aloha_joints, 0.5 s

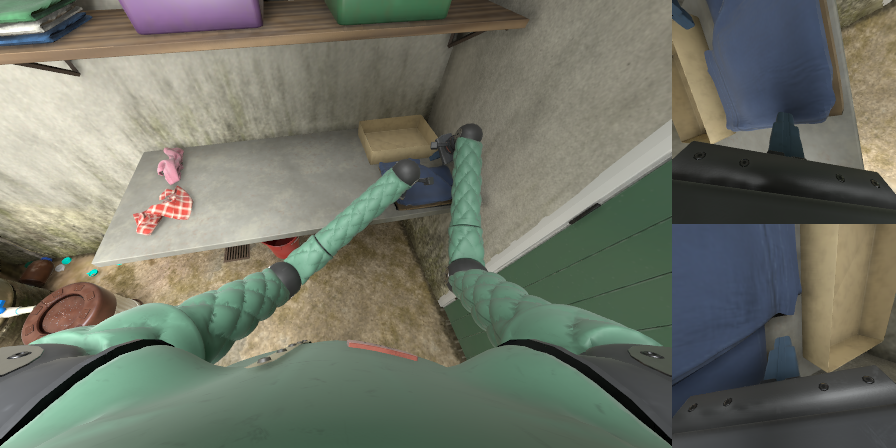R joints 31 15 7 80 25 -83 62, 950 -437 910, 50 18 -85, 79 30 53, 0. L joints 31 -6 -49 90 4 -85 120, 762 -260 909, 50 -20 -84, -78 32 -53, 0. Torso joints 823. Base. Head 0 55. Camera 137 -4 1570, 57 0 -82, 0 -100 0
[0.537, -0.098, -0.850, 1.569, 0.068, -1.487, 2.089, 0.00, 0.534, 0.256, 0.120, 1.393, 0.437, -1.455, 1.073, 0.00, 0.823, 0.000, 0.000, 0.000, 0.000, 0.960]

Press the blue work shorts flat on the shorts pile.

[0.492, -0.091, -0.876, 1.559, 0.039, -1.443, 2.109, 0.00, 0.508, 0.301, 0.165, 1.337, 0.490, -1.411, 0.996, 0.00, 0.823, 0.000, 0.000, 0.001, 0.003, 0.959]
